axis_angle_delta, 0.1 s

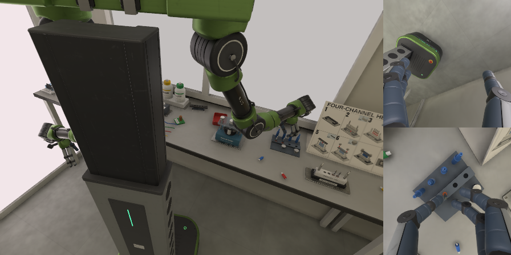R 485 -647 937, 4 -23 -97, -75 -65 12, 20, tips 0 -15 145, 12 30 146, -12 14 146. L 195 548 764, -4 -24 -97, 87 47 -15, 126, tips 0 75 145, 12 -74 147, -12 -74 147. Base. Camera -487 -251 1663, 77 13 -63, 19 -98 4

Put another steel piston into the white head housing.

right position: 0.0 0.0 -0.4; thumb: 0.0 0.0 0.0; index: 0.0 0.0 0.0; middle: 0.0 0.0 -0.1
left position: 0.0 0.0 0.0
base: 0.0 0.0 0.0
